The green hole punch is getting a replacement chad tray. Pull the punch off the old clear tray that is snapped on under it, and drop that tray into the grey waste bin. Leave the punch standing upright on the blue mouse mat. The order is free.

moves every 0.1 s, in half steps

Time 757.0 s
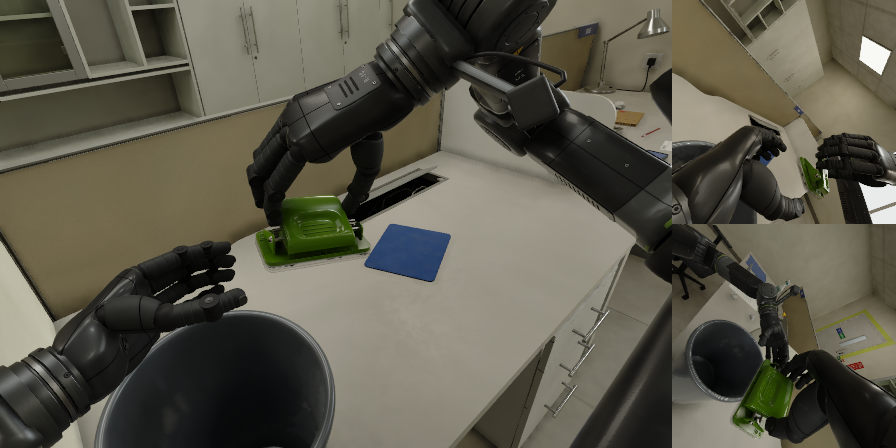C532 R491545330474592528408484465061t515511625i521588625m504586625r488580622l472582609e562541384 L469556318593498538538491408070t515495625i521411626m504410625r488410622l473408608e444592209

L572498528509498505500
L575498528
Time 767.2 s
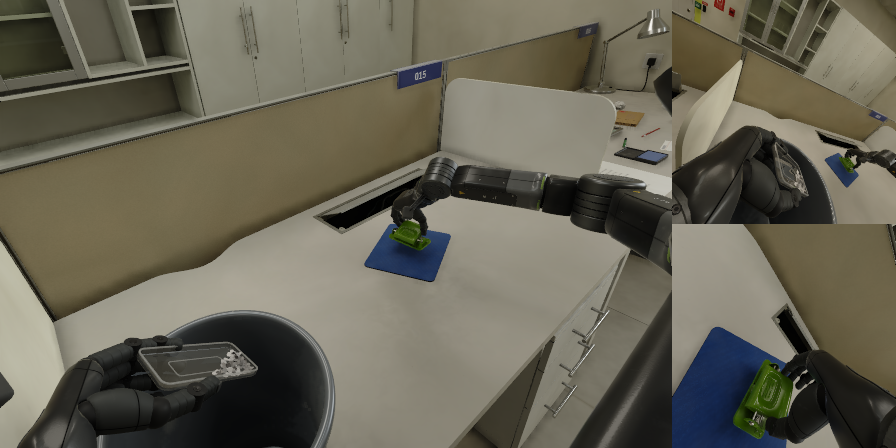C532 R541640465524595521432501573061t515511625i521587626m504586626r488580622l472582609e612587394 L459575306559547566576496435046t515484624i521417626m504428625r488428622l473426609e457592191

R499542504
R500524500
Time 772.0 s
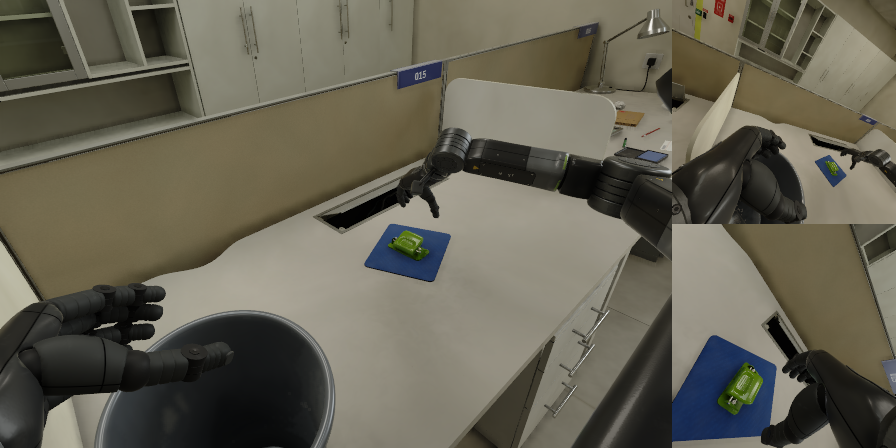C532 R544621458524595521431501573081t515499625i521594625m504595626r488595622l472595607e619580394 L465552299559547566576496435080t515501625i521406626m504406626r488405622l472404607e452583193

R498498499
hold
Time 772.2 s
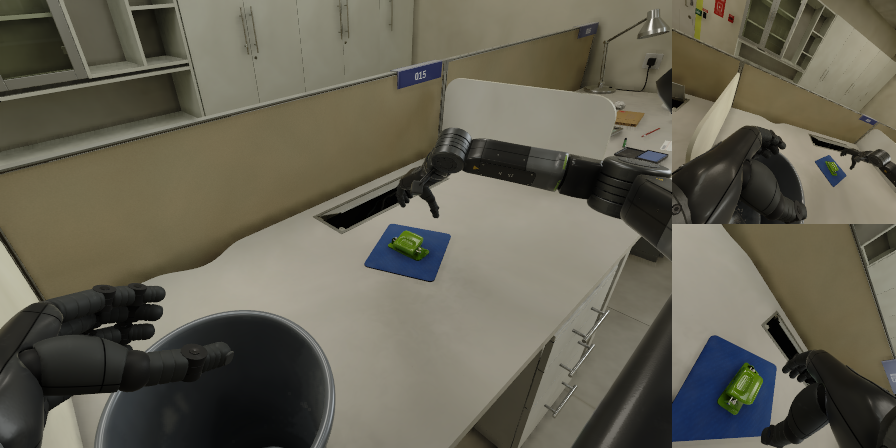C532 R544621458524595521431501573081t515499625i521594625m504595626r488595622l472595607e618580394 L465552299559547566576496435080t515501625i521406626m504406626r488405622l472404607e452583193

R498498499
hold
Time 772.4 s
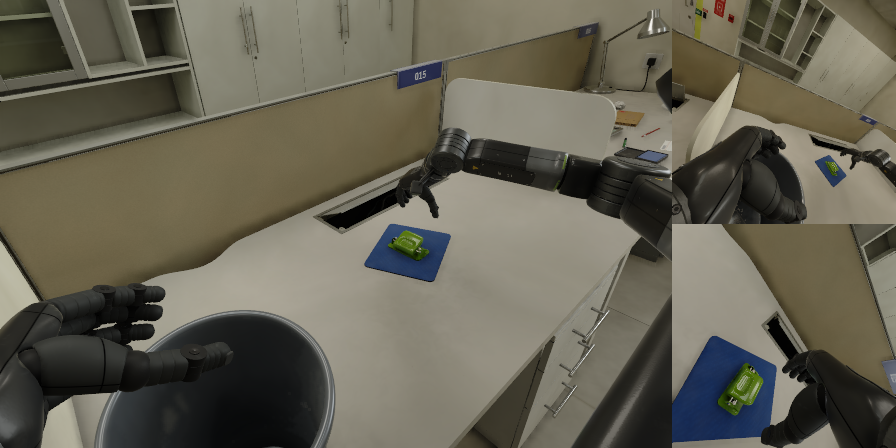C532 R544620458524595521431501573081t515499625i521594625m504595626r488595622l472595607e618580394 L465552299559547566576496435080t515501625i521406626m504406626r488405622l472404607e452583193

hold
hold
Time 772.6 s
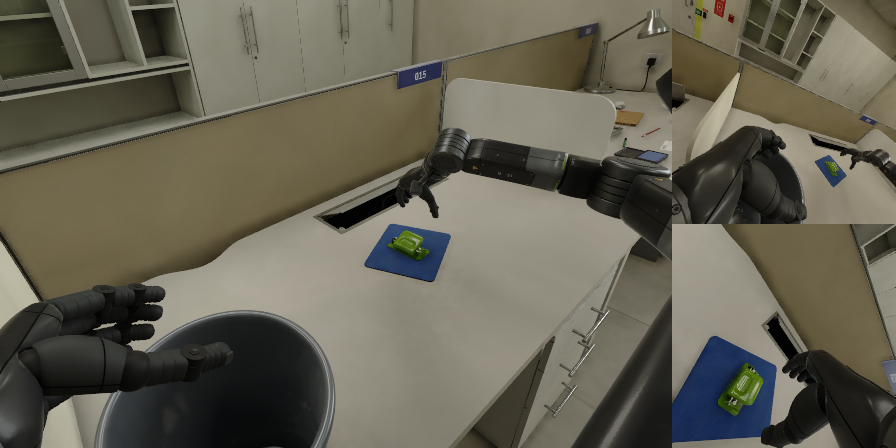C532 R544620458524595521431501573081t515499625i521594625m504595626r488595622l472595607e618580394 L465552299559547566576496435080t515501625i521406626m504406626r488405622l472404607e452583193

hold
hold
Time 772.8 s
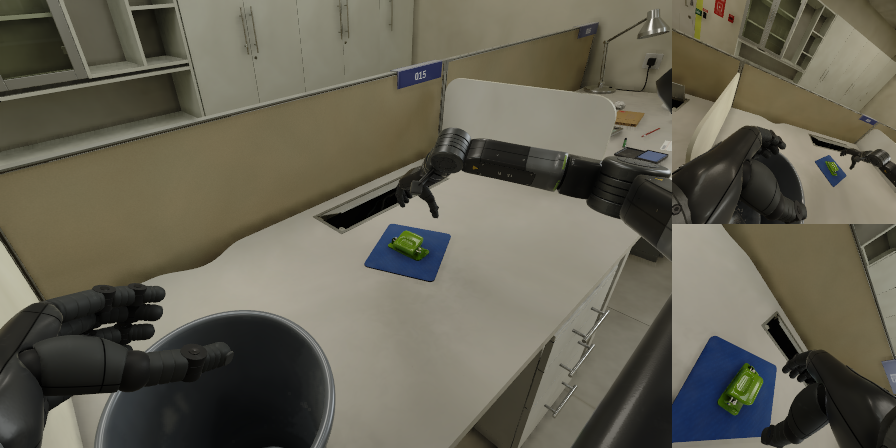C532 R544620458524595521431501573081t515499625i521594625m504595626r488595622l472595607e618580394 L465552299559547566576496435080t515501625i521406626m504406626r488405622l472404607e452583193

hold
hold
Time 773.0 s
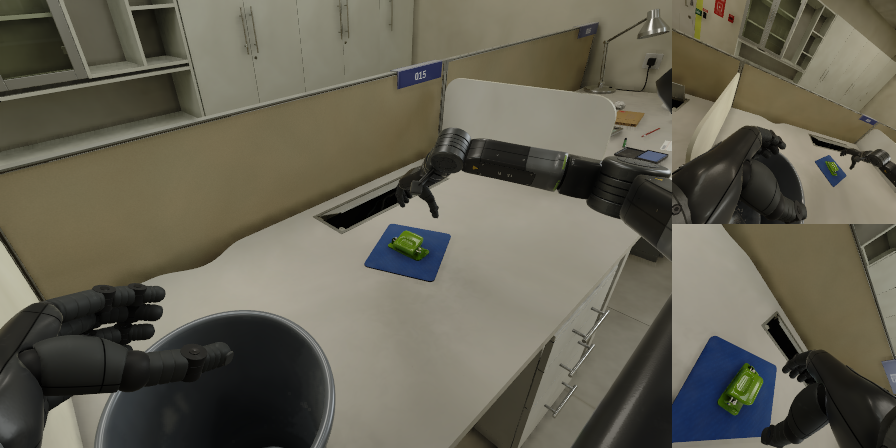C532 R544620458524595521431501573081t515499625i521594625m504595626r488595622l472595607e618580394 L465552299559547566576496435080t515501625i521406626m504406626r488405622l472404607e452583193

done
